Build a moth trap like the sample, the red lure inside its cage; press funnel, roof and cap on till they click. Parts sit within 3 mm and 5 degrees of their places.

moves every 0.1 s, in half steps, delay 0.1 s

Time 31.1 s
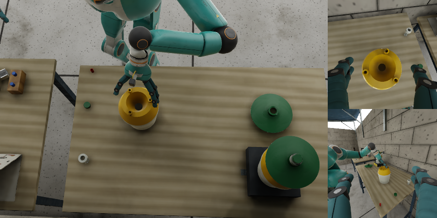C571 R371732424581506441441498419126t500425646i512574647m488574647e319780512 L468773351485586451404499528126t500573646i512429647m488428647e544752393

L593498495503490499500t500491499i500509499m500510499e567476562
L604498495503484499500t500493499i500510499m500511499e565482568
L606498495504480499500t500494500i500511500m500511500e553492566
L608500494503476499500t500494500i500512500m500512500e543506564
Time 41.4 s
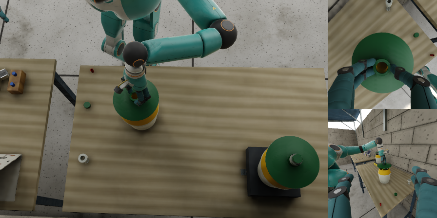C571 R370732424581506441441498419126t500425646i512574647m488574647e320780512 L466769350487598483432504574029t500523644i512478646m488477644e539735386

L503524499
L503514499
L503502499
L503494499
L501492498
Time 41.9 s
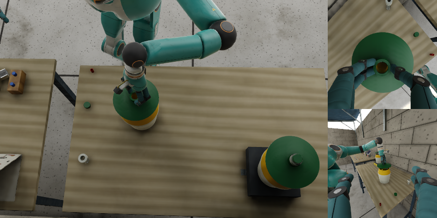C571 R370732424581506441441498419126t500425646i512574647m488574647e320780512 L466769350488598485432503574029t500524644i512478646m488478645e539735386

L500494500
hold
hold
hold
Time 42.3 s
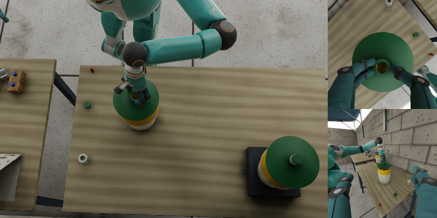C571 R371732424581506441441497419126t500425646i512574647m488574647e319780512 L466768350488598485432503574028t500523644i512478646m488478646e539734386

hold
L500504500
L500508500
L500508500
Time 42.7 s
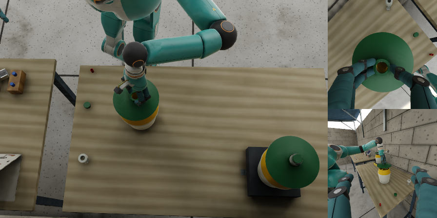C571 R371732424581506441441497419126t500425646i512574647m488574647e320780512 L466768350488598485432503574028t500523644i512478646m488478646e539734386

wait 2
Lt500490497i500508498m500507498
Lt500499500i500501500m500500501
Lt500501500i500498500m500498500
Lt500502500i500497500m500497500
Lt500503500i500496500m500496500
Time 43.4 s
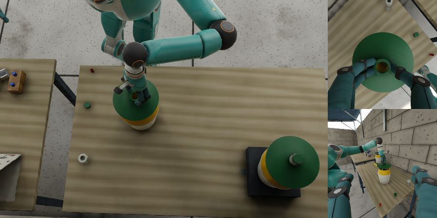C571 R371732424581506441441498419126t500425646i512574647m488574647e320780512 L466768350488598484432503574032t500526645i512476646m488477645e539734386

Lt500506500i500493500m500492500
Lt500507500i500493500m500492501
Lt500507501m500494501
Lt500506501
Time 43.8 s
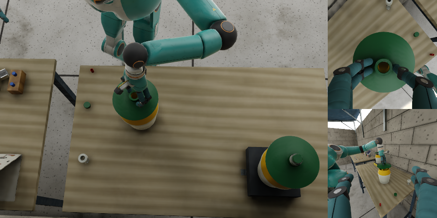C571 R371732424581506441441498419126t500425646i512574647m488574647e320780512 L466769350488598485432503574045t500531645i512470646m488470646e539734386

Lt500505501
L498490499
L500472500t500499500
L488456492497498503500t500497500
L470448477488496509500
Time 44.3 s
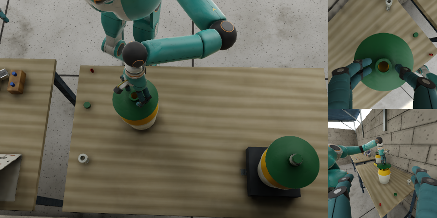C571 R371732424581506441441498419126t500425646i512574647m488574647e320780512 L466766350488598485432503574051t500537646i512468646m488468646e539733386

L446458460483494513500
L428482445481492517500
L419504437481492517500
L415512435482490515500
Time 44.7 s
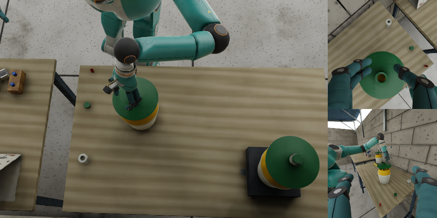C571 R371732424581507441441498419126t500425646i512574647m488574647e320780512 L454758340479594472428504570049t500534646i512468646m488468646e528734380

L417518436485488514500
L419524437488488510500
L425540441493488508500
L433564449498486506500
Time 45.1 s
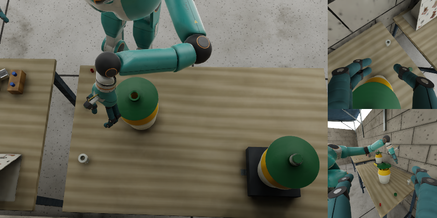C571 R371732424581507441441498419126t500425646i512574647m488574647e320780512 L438761328474589462423505564049t500534646i512468646m488468646e517738376

L441578451502486501500
L441580451505488498500
L441580451510488497500
L444584454511488498500
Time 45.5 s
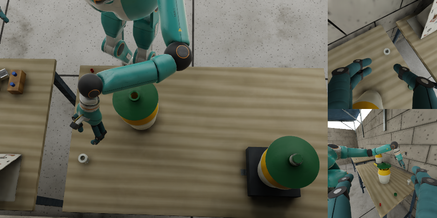C571 R371732424581507441441498419126t500425646i512574647m488574647e320780512 L425776317477589462417503556049t500534646i512468646m488468646e501744373

L451588459512490496500
L460592464513490494500
L470582472510492495500
L483564483508494496500
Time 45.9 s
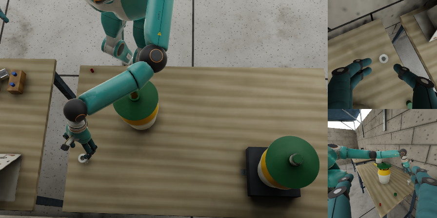C571 R371732424581507441441498419126t500425646i512574647m488574647e320780512 L414794308483594469413500550049t500534646i512468646m488468646e481747374

L493540491505498498500
hold
hold
hold
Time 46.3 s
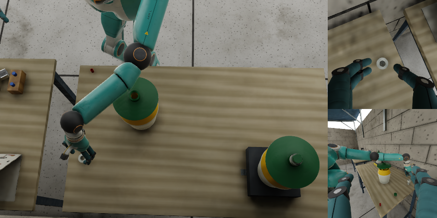C571 R371732424581507441441498419126t500425646i512574647m488574647e320780512 L411804306485595473412500548049t500534646i512468646m488468646e471747376

L500502500
hold
hold
hold
L498514499
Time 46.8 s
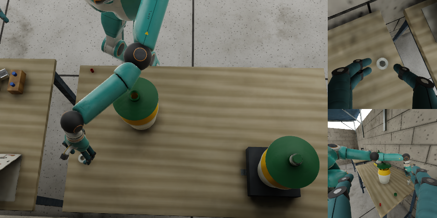C571 R371732424581506441441498419126t500425646i512574647m488574647e320780512 L411804306485595473412500548049t500534646i512468646m488468646e471747376

L496528499
L496540499
L498540499
L499538502
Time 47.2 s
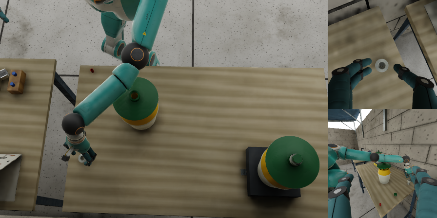C571 R371732424581506441441498419126t500425646i512574647m488574647e320780512 L411810305485595473412500548049t500534646i512468646m488468646e468749377

L500532500
L500520500
hold
hold
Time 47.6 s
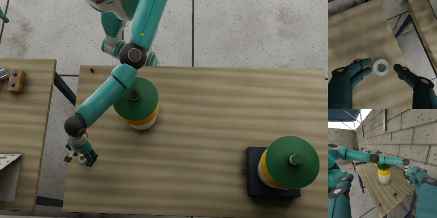C571 R371732424581506441441498419126t500425646i512574647m488574647e320780512 L411816305485595473412500548049t500534646i512468646m488468646e466751379

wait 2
Lt500491499i500508500m500508500
Lt500498499i500501500m500501500
Lt500494499i500504500m500505500
Lt500496500i500504500m500505500
Lm500505500
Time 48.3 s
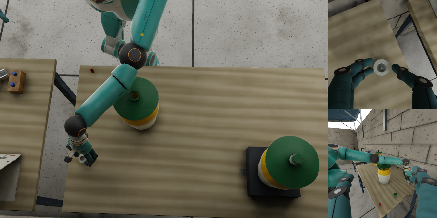C571 R371732424581506441441498419126t500425646i512574647m488574647e320780512 L411816305485595473412500548041t500530645i512472646m488472647e466751379

Lt500496500i500504500m500505500
Lt500496500i500504500m500504500
Lt500499500i500501500m500501500
Lt500494499i500504500m500505499
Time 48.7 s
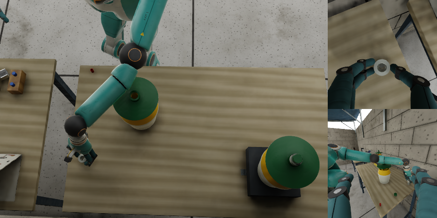C571 R371732424581506441441498419126t500425646i512574647m488574647e320780512 L411816305485595473412500548031t500525645i512476646m488477647e466751379

Lt500490497i500507498m500508497
L500490500t500488496i500508498m500510497
L500472500t500487496i500510497m500511497
L502446501t500488496
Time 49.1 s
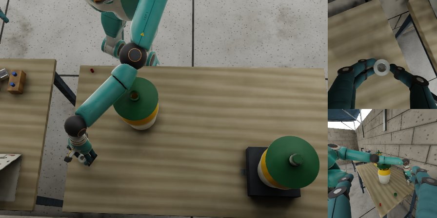C571 R371732424581506441441498419126t500425646i512574647m488574647e320780512 L411814305485595473412500548028t500522645i512478646m488478646e467750378

L505420504500502500500e529478485
L513402505500506500500e536472481
L520398509501508498500e541466481
L527400514501508498500
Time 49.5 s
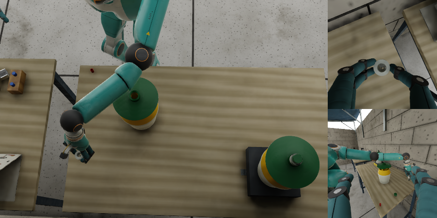C571 R371732424581506441441498419126t500425646i512574647m488574647e320780512 L413796306484595473413500550027t500522645i512478646m488478646e475744375

L532402518502510501500
L541404521502512501500
L547410528500512500500
L556420535500512500500
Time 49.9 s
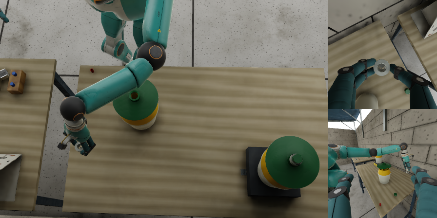C571 R371732424581506441441498419126t500425646i512574647m488574647e319780512 L419778310483595474417500556027t500522645i512478646m488478646e484739372

L561426543502512501500
L565434549503512499500
L568440552503512499500e572488507
L571450557502512501500e576494512
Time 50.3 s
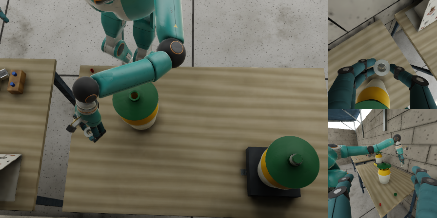C571 R371732424581506441441498419126t500425646i512574647m488574647e319780512 L432761319481595475422501563027t500522645i512478646m488478646e500734372

L574462560502512501500e587486518
L576476566502510501500e596476528
L577492570503510499500e598484535
L576496574502510501500
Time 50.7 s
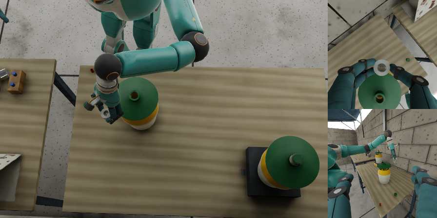C571 R371732424581506441441498419126t500425646i512574647m488574647e320780512 L447753332479595477428500569027t500522645i512478646m488478646e519731376

L574504573504510501500
L563502563502508501500
L545502546
L527502527
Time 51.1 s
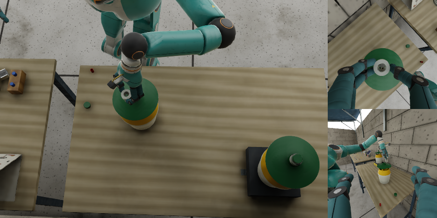C571 R371732424581506441441498419126t500425646i512574647m488574647e320780512 L464752348477595478433501574027t500522645i512478646m488478646e541727388

hold
hold
L498500499503502499500
hold
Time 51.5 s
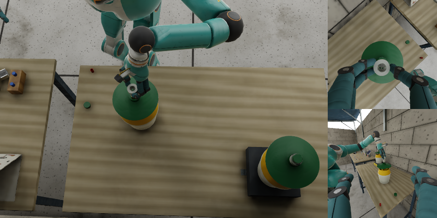C571 R371732424581506441441498419126t500425646i512574647m488574647e319780512 L466752351477595479433500574027t500522645i512478646m488478646e543727389

L500500500500500500500
hold
hold
L497506501501500496500
L495512502502500494500
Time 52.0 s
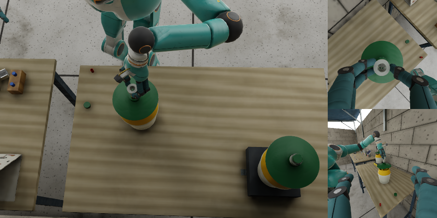C571 R371732424581506441441498419126t500425646i512574647m488574647e319780512 L466752351477595480434500575027t500522645i512478646m488478646e543727389

L496514501
L499516502
L500516500
L500512500
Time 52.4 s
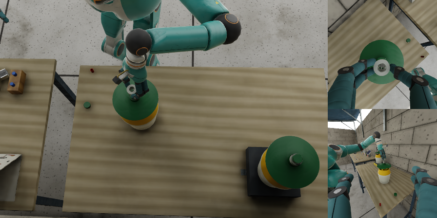C571 R371732424581506441441498419126t500425646i512574647m488574647e319780512 L466756351480596481434501575027t500522645i512478646m488478646e542728388

L500508500
hold
hold
hold
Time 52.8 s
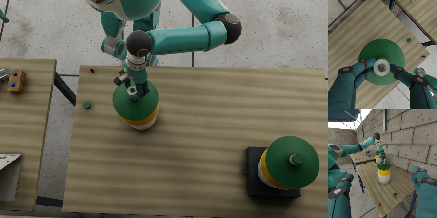C571 R371732424581506441441498419126t500425646i512574647m488574647e319780512 L466757351480596480434501575027t500522645i512478646m488478646e542729388

L500512500
L500526500
L500534500
L500534500
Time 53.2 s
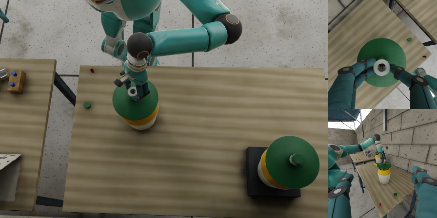C571 R371732424581506441441498419126t500425646i512574647m488574647e319780512 L466761351480596481434501575027t500522645i512478646m488478646e542729389

L499528502
L499522502
L500512500
hold
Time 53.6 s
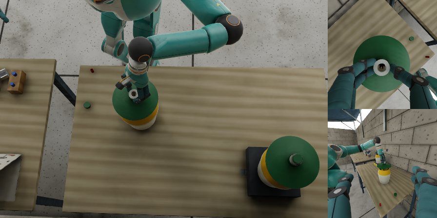C571 R371732424581506441441498419126t500425646i512574647m488574647e319780512 L466766351480596480434501575027t500522645i512478646m488478646e544732389

hold
Lt500494499i500505499m500505499
Lt500500501i500501500m500500501
Lt500502500i500498500m500498500
Lt500502500i500497500m500497500
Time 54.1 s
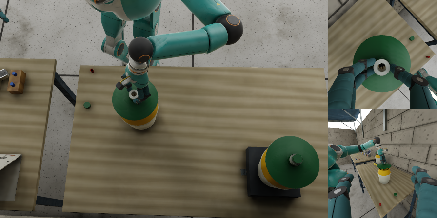C571 R371732424581506441441498419126t500425646i512574647m488574647e320780512 L466766351480596480434501575029t500523646i512478646m488477647e544732389

Lt500504499i500496499m500496499
Li500497500m500497500
Lm500497500
Li500498500
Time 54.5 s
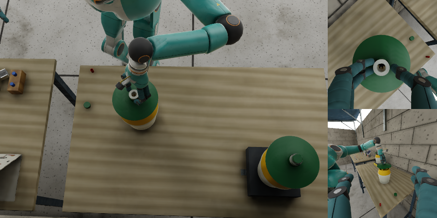C571 R371732424581506441441498419126t500425646i512574647m488574647e319780512 L466766351480596480434501575036t500527645i512474646m488474646e544732389

L500490500t500501500
L500472500
L489456507499500502500t500502500i500499500
L469446521494504506500t500501501i500499501
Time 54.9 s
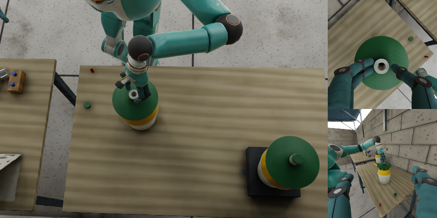C571 R371732424581506441441498419126t500425646i512574647m488574647e319780512 L465762351479596480434501575038t500528645i512473646m488472646e543731389

L444458537490508511500t500501501
L425482550489510513500
L415504559489510513500
L414512563491512514500
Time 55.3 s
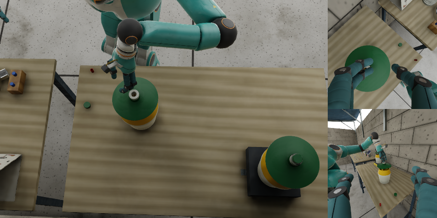C571 R371732424581507441441498419126t500425646i512574647m488574647e319780512 L452756360471592475438501578040t500529646i512471647m488472646e538730386

L417516566491514514500
L421522567493514513500
L432538560497514509500
L444564550498516506500
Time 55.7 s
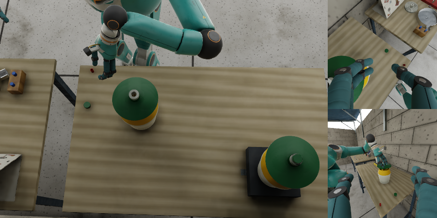C571 R371732424581506441441498419126t500425646i512574647m488574647e319780512 L433761375459587473447501585040t500529646i512472647m488472646e525738378

L453582547499516502500
L455586548503514499500
L455584550504514495500
L456582552505516493500
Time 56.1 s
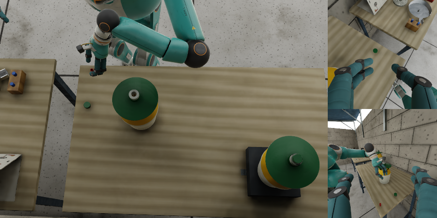C571 R371732424581507441441498419126t500425646i512574647m488574647e319780512 L424777384457588478455500589040t500529646i512472647m488472646e518747377

L460584554505514491500
L465586551507514487500
L470590549505512485500
L476592542505510485500
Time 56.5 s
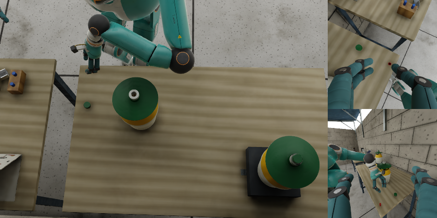C571 R371732424581507441441498419126t500425646i512574647m488574647e319780512 L415796395463592486465500594040t500529646i512472647m488472646e506759378

L485580535505508487500
L492560523503506491500
L495536513502504494500
L498516506
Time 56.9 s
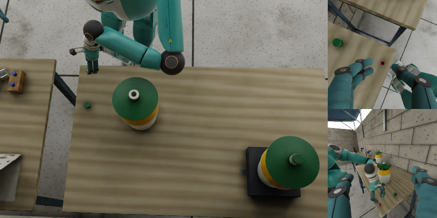C571 R371732424581507441441498419126t500425646i512574647m488574647e319780512 L412811402470595491470500595040t500529646i512472647m488472646e499767380

hold
hold
hold
Le500486494
Le499460480
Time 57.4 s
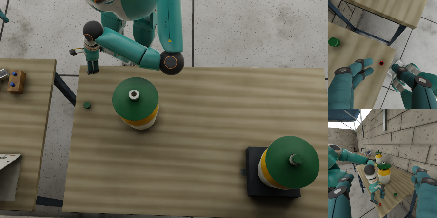C571 R371732424581506441441498419126t500425646i512574647m488574647e319780512 L412812403471595491471500596040t500529646i512472647m488472646e498768381

Le495438473
L501500498e493432472
Le490430475
Le487432478
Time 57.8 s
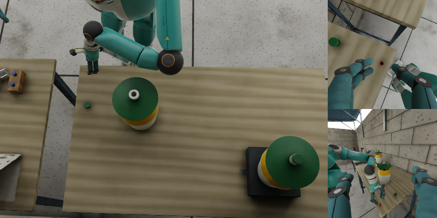C571 R371732424581506441441498419126t500425646i512574647m488574647e320780512 L412812402470595491470500596040t500529646i512472647m488472646e496753375

Le483430483
L502500501e483436488
Le489460494
hold
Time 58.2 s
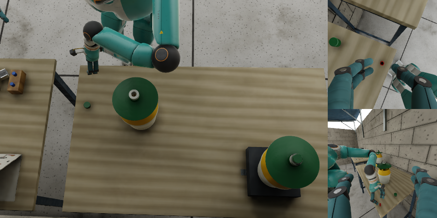C571 R371732424581506441441498419126t500425646i512574647m488574647e320780512 L412812402470595491471500596040t500529646i512472647m488472646e493741372

hold
L500502500
L502512501
L506526502
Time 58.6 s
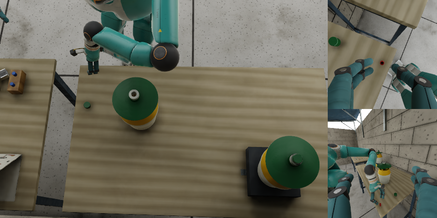C571 R371732424581506441441498419126t500425646i512574647m488574647e320780512 L412813402470595491471500596040t500529646i512472647m488472646e493741372

L506538502
L504542501
L501538503
L499530502
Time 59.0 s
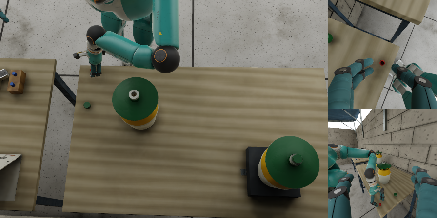C571 R371732424581507441441498419126t500425646i512574647m488574647e320780512 L413821403471595491471500596040t500529646i512472647m488472646e494746373

L500518500
hold
hold
Lt500495500i500505500m500503501
Lt500488500i500513500m500511501
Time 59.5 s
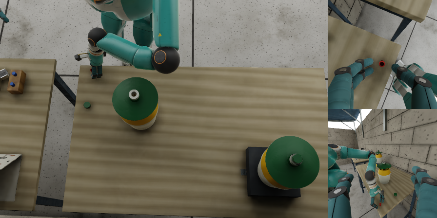C571 R371732424581507441441498419126t500425646i512574647m488574647e320780512 L413824403470595491471500596040t500529646i512472647m488472646e494749374

Lt500488500m500511500
Lt500487500i500513500m500513500
Lt500498499i500502499m500503499
Lt500495498i500504498m500504498
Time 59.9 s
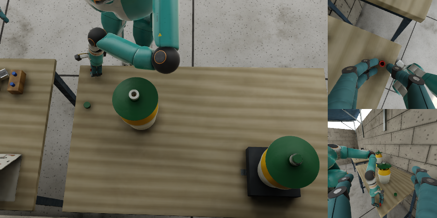C571 R371732424581506441441498419126t500425646i512574647m488574647e320780512 L413824403471595491471500596013t500515646i512485647m488484647e494749374

Lt500495498i500504498m500505498
Li500505499m500505499
Lm500503500
Lt500499500i500502500
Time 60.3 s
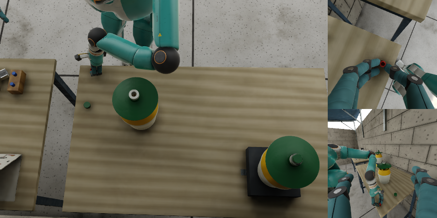C571 R371732424581506441441498419126t500425646i512574647m488574647e320780512 L413824403470595491471500596007t500512644i512487646m488488645e494749374

L500496500
L500480500
L501460498500498500500
L504432495500494500500
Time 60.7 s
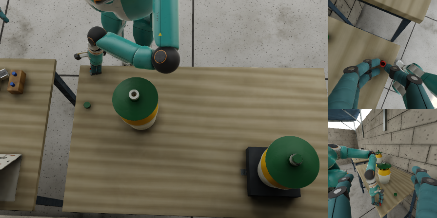C571 R371732424581506441441498419126t500425646i512574647m488574647e320780512 L413821403470595491470500596007t500512644i512488646m488488645e494748373

L507408492500486500500
L514396486500478500500i500503499e512428491
L519394481501474498500
L525396477501470498500
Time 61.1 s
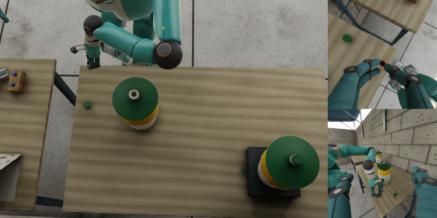C571 R371732424581506441441498419126t500425646i512574647m488574647e320780512 L416801401471595487459500591007t500512644i512488646m488488645e496736372

L532400471500466500500t500498499
L538406465500464500500
L543412458501464498500
L547420451501464498500e553440517
